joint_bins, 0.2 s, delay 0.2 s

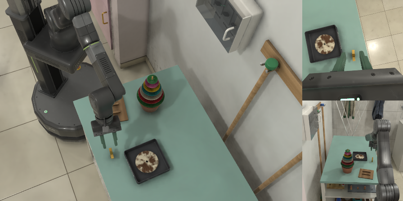R joints 34 46 71 -11 37 -158, 573 -452 154, 30 -33 -89, -75 -66 0, 36. Torso joints 441. Base. Camera 887 -887 1454, -17 47 -87, 91 42 5

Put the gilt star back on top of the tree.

128 133 130 125 121 131 84 128 128 128 128
